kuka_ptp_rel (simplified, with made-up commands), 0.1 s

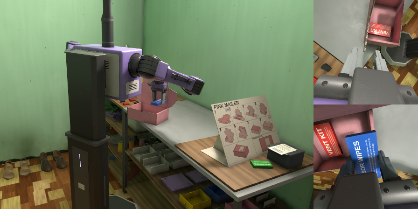R joints 63 36 106 111 -69 -120 111, 431 -86 146, -1 -1 -100, 2 -100 1, 54. L joints 99 61 73 98 -35 -73 -44, 519 193 226, 0 -57 -82, -100 0 0, 36. Torso joints 777. Base. Camera -1010 -976 649, 81 51 -30, 54 -84 4

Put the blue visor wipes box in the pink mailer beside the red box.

R: PTP_REL {A1 -1.59, A2 -2.43, A3 -0.43, A4 -3.23, A5 -3.21, A6 1.73, A7 -1.75}
R: GRIP(52.1)
L: PTP_REL {A1 -0.14, A2 -0.03, A3 -0.03, A4 -0.03, A5 -0.10, A6 0.15, A7 -0.13}
SET_torso({t1 1.3})
